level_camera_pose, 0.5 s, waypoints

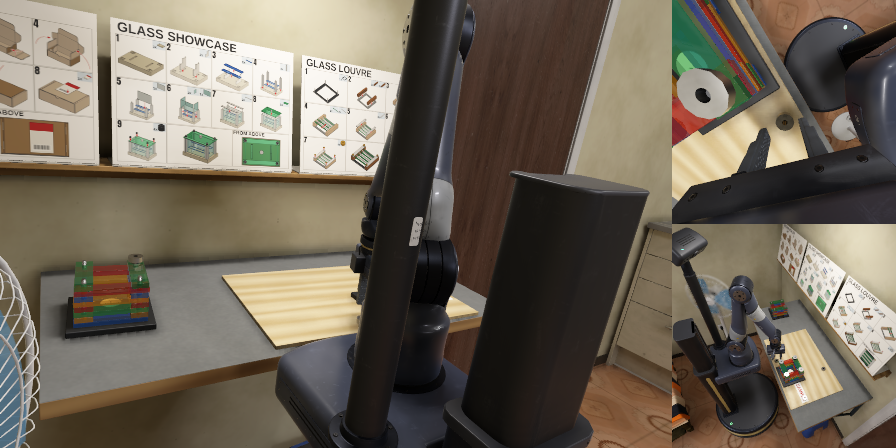R 120 407 900, -1 100 1, 28 1 -96, 43. Base. Camera 463, 3 26 97, 99 -14 0
R530602475499600501528501404043 B500500500

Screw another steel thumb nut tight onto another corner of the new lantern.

R530610475499600501528501404043
